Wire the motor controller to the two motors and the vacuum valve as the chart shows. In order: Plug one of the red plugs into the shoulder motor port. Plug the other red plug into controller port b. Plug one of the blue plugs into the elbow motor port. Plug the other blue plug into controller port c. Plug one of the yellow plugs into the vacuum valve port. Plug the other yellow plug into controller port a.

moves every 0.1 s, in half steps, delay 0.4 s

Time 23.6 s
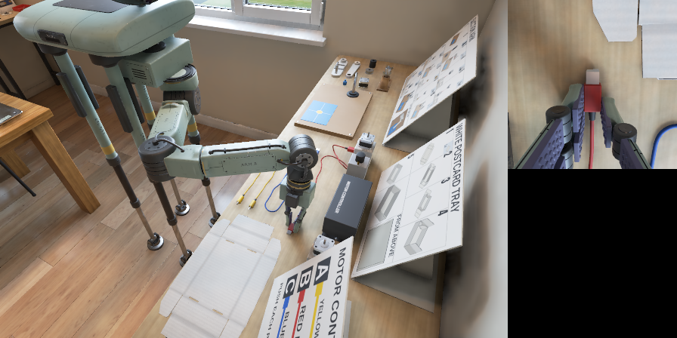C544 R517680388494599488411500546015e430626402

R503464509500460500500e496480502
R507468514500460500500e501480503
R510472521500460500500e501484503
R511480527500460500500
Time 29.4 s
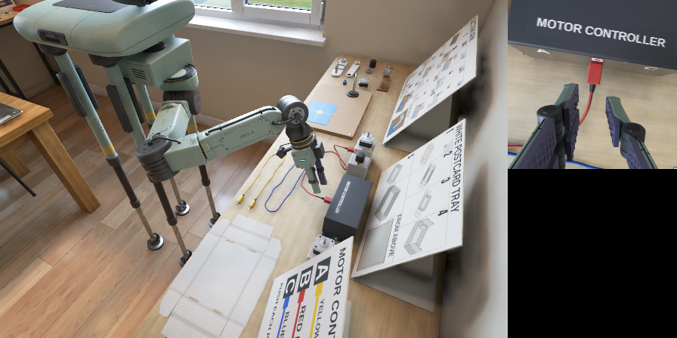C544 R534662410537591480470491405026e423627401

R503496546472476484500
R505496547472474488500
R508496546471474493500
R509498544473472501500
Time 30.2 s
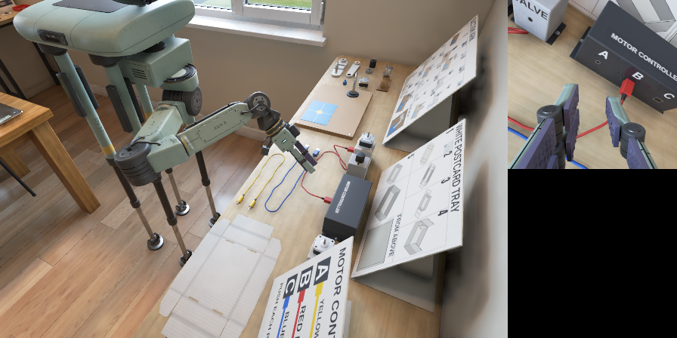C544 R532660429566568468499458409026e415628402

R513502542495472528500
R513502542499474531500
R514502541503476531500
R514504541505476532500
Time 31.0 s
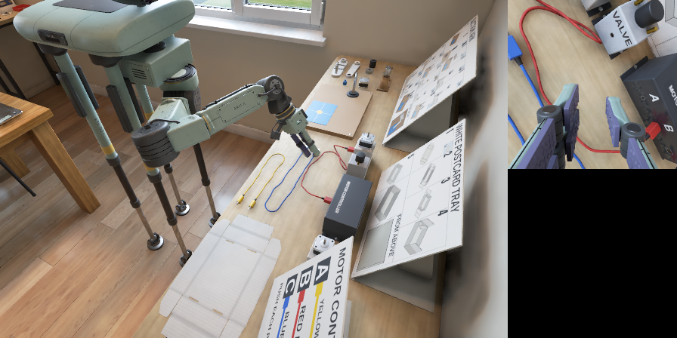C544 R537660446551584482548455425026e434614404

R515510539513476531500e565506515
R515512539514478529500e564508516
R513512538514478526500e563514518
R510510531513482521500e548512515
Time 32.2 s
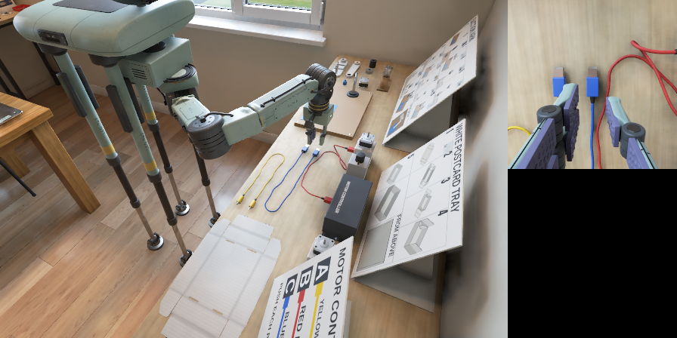C544 R543665465507599512585500447026e463616411

R500552500489498505500e519506508
R498538499494500501500
R498526499
R500514500500500500500
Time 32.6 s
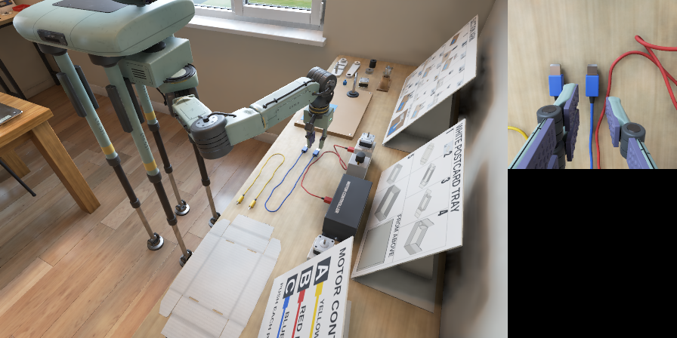C544 R543672465502600505586500449026e467618413

hold
hold
R500500500500500500474
hold
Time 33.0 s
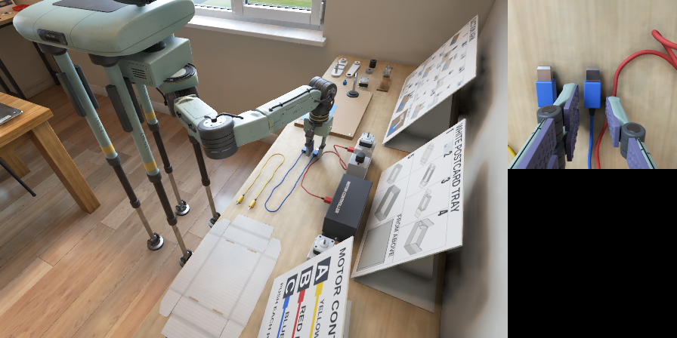C544 R543680464501600501586500449026e468619413

hold
hold
hold
hold
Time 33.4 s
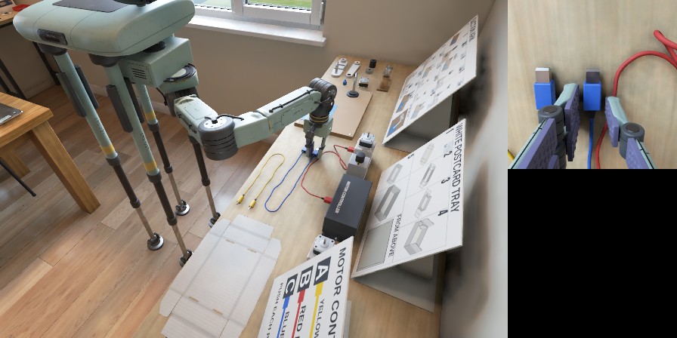C544 R543680465501600501586500449019e468619413

hold
hold
R501474498500506500500
R497446493500514500500
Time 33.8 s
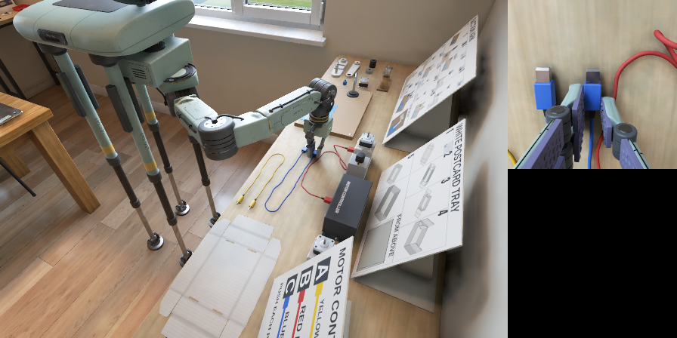C544 R543680465501600501586500449015e468619413

R489430473500524500500e473462497
R480432448500534500500e455462489
R469454424500538500500e439474480
R462478409502540501500e429486476
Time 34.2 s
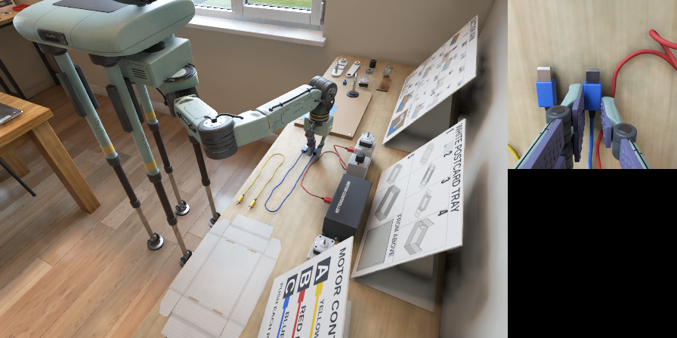C544 R543675464501600501584500445015e467617413

R459496403502540501500e426494477
R461500401499540502500e431498480
R461502404499538502500e436500484
R461502401499540502500e437500486
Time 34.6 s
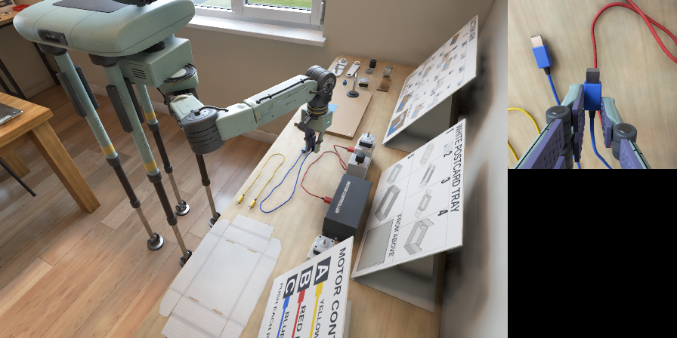C544 R537665450502600502567500426015e455611409

R461502404500538500500e439500490
R461502404498538499500e444500494
R461502404497540501500e450500495
R461502404499540502500e456500497
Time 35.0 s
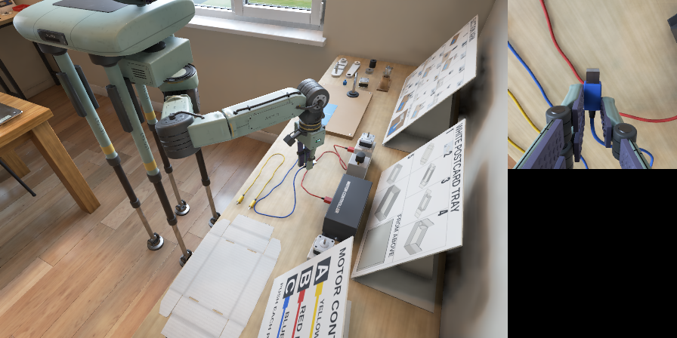C544 R529665429502600501543501410015e441611406

R461502404500538500500e458502498
R461502404500538500500e462504499
R461502401499540502500e468502500
R461504404499540502500e476500500
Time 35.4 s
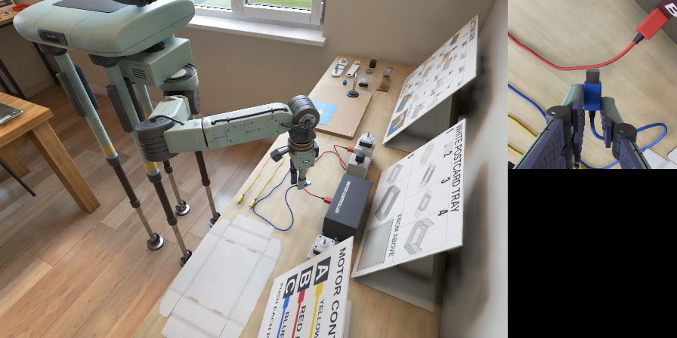C544 R521665409502600501516500401015e430612404

R463506401497540501500e481504499
R469506402498538499500e488504499
R485518408498538499500
R504528418500534500500
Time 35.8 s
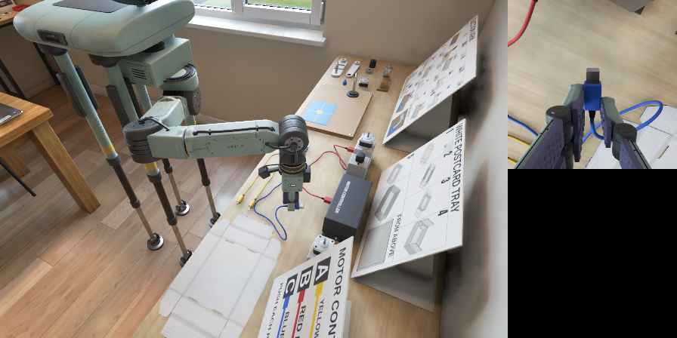C544 R513666389501600501488501401015e423612404

R520532441499528502500
R527526467497518501500
R521514490
R508506498
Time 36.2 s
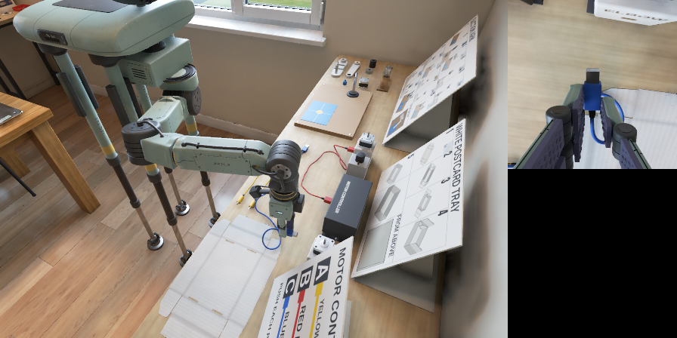C544 R509669370502600501461501408015e425615403

hold
hold
hold
hold
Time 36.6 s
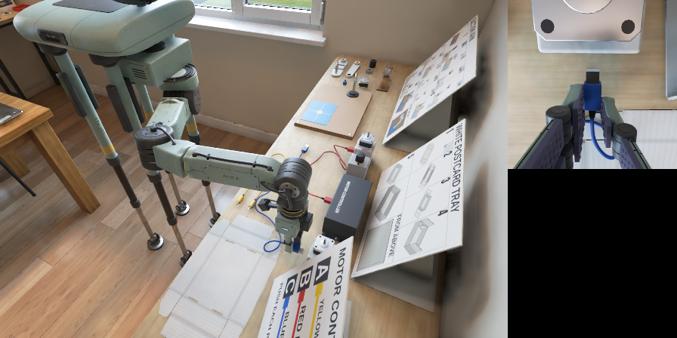C544 R513673365501600499454500411015e430617403

R502498501
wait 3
R509500497
R516500494500502500500
R519502493
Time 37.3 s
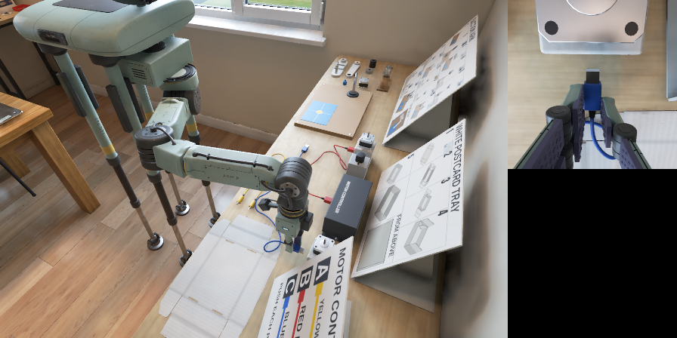C544 R513672366501600499454500411015e430617403

R514500493
R514500493
R513500492
R514500493e521498502
R518500491e518492505
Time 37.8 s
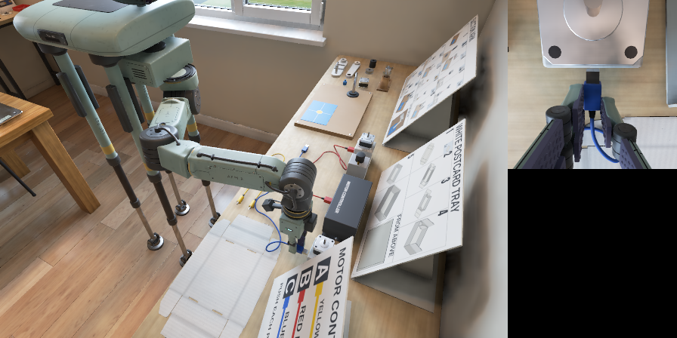C544 R516673364501600499454500411015e434618403

R518500491e519496503
R518500491
R516502491
hold
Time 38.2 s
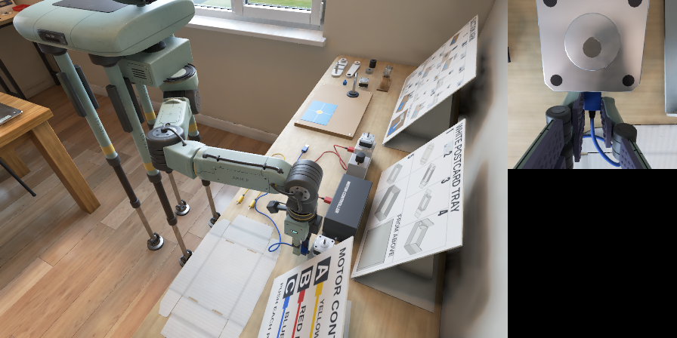C544 R518672363501600500454500411015e438618404

R504502498
R499502502
R496500502
hold
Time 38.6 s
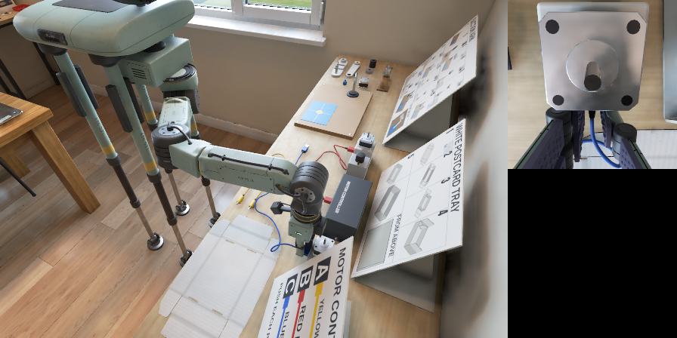C544 R520672362500600500454500411015e440618404

R499500502
hold
R499500502500500500511
hold
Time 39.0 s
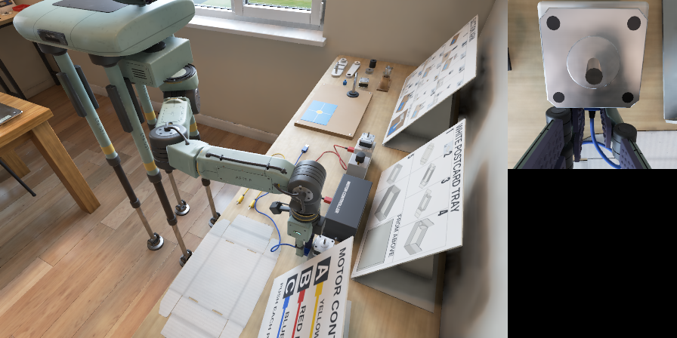C544 R519673362502600499454500411015e438618403

hold
hold
R500496500
R497474501498498496500
R492452504494496491500
